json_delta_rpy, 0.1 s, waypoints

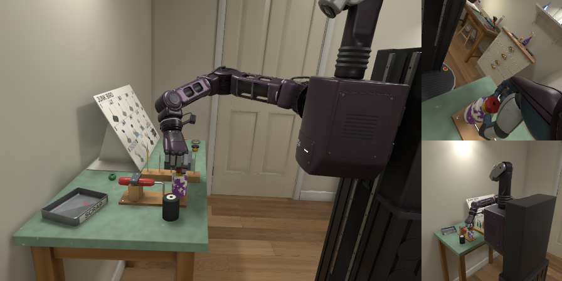R 441 -40 96, 1 0 -100, -44 90 0, 20, tips 14 17 91, 14 61 91, 6 38 53, -8 36 47, -18 34 43. Base. Camera 338 602 400, 3 -95 -30, -100 -5 7

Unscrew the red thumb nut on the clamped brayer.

{"arm": {"position": {"x": -0.7, "y": -1.5, "z": 0.8}, "rotation": {"roll": 0.0, "pitch": 0.1, "yaw": -36.4}, "grip": 0.29, "thumb": {"thumb_x": -0.4, "thumb_y": -2.2, "thumb_z": 0.1}, "index": {"index_x": -0.4, "index_y": 2.1, "index_z": -0.2}, "middle": {"middle_x": 0.0, "middle_y": -1.3, "middle_z": 7.5}, "ring": {"ring_x": 0.1, "ring_y": -2.1, "ring_z": 5.6}, "little": {"little_x": 0.4, "little_y": -2.1, "little_z": 4.8}}, "base": {"forward": -0.3, "left": 0.0, "turn_left": 0.0}}
